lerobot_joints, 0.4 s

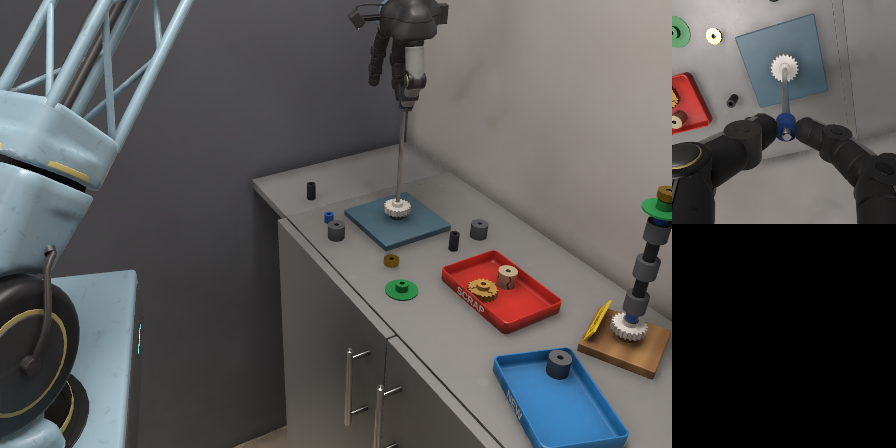R joints -53 43 -10 67 8 70 -48, 620 601 1067, 1 1 -100, 0 100 1, 12, tips 0 -17 176, 30 96 176, 0 18 178, -30 94 176. Torso joints 479. Camera 276 -498 1514, 17 83 -53, 98 -20 1
{"j1.pos": -52.7, "j2.pos": 43.0, "j3.pos": -10.4, "j4.pos": 66.8, "j5.pos": 7.6, "j6.pos": 70.3, "j7.pos": -47.7, "grip.pos": 8, "thumb_x.pos": 0.0, "thumb_y.pos": -16.9, "thumb_z.pos": 175.8, "index_x.pos": 30.3, "index_y.pos": 95.8, "index_z.pos": 176.2, "middle_x.pos": 0.0, "middle_y.pos": 18.2, "middle_z.pos": 177.6, "ring_x.pos": -30.3, "ring_y.pos": 94.4, "ring_z.pos": 176.0, "t1.pos": 479.4}

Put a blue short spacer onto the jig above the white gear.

{"j1.pos": -62.4, "j2.pos": 41.3, "j3.pos": -17.8, "j4.pos": 81.4, "j5.pos": 0.1, "j6.pos": 48.3, "j7.pos": -40.3, "grip.pos": 0, "thumb_x.pos": 0.0, "thumb_y.pos": -10.5, "thumb_z.pos": 173.7, "index_x.pos": 30.3, "index_y.pos": 95.7, "index_z.pos": 176.3, "middle_x.pos": 0.0, "middle_y.pos": 8.0, "middle_z.pos": 174.1, "ring_x.pos": -30.3, "ring_y.pos": 94.1, "ring_z.pos": 176.2, "t1.pos": 480.0}
